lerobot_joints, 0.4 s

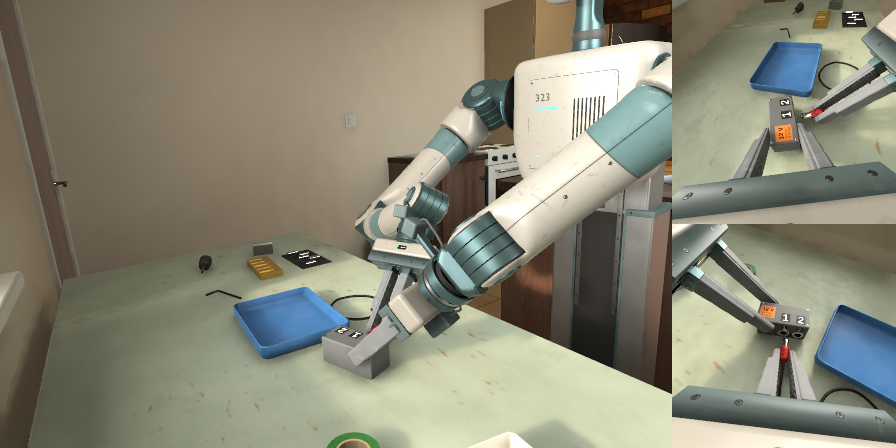R joints 43 23 -58 113 -164 87 52, 669 -57 21, 67 13 -73, 20 -98 0, 16. L joints 98 18 -135 74 -3 25 -87, 738 0 39, 14 -69 -71, -98 -20 0, 50. Torso joints 695. Camera 1127 466 380, -58 -78 -23, -79 61 -8
{"right_j1.pos": 42.9, "right_j2.pos": 23.2, "right_j3.pos": -57.8, "right_j4.pos": 113.3, "right_j5.pos": -163.8, "right_j6.pos": 86.8, "right_j7.pos": 52.0, "right_grip.pos": 12, "left_j1.pos": 97.7, "left_j2.pos": 18.2, "left_j3.pos": -135.3, "left_j4.pos": 74.5, "left_j5.pos": -3.4, "left_j6.pos": 25.3, "left_j7.pos": -86.7, "left_grip.pos": 39, "t1.pos": 694.7}

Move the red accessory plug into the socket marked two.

{"right_j1.pos": 42.9, "right_j2.pos": 25.5, "right_j3.pos": -56.6, "right_j4.pos": 112.8, "right_j5.pos": -162.0, "right_j6.pos": 84.6, "right_j7.pos": 50.7, "right_grip.pos": 0, "left_j1.pos": 97.7, "left_j2.pos": 18.2, "left_j3.pos": -135.4, "left_j4.pos": 74.5, "left_j5.pos": -3.4, "left_j6.pos": 25.3, "left_j7.pos": -86.7, "left_grip.pos": 31, "t1.pos": 694.7}
